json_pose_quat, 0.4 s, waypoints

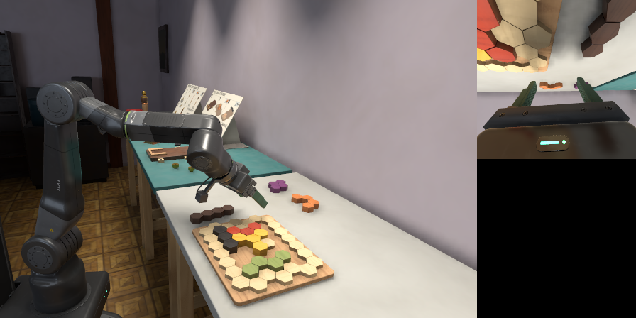R 627 -70 887, 60 37 -71, -53 85 0, 82. Camera 470 -857 1245, 14 95 -29, 99 -14 3
{"arm": {"position": [0.627, -0.070, 0.887], "rotation": [0.367, -0.257, 0.888, 0.104], "gripper": 0.082}}

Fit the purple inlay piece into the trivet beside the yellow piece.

{"arm": {"position": [0.715, 0.067, 0.887], "rotation": [0.344, -0.380, 0.844, 0.156]}}
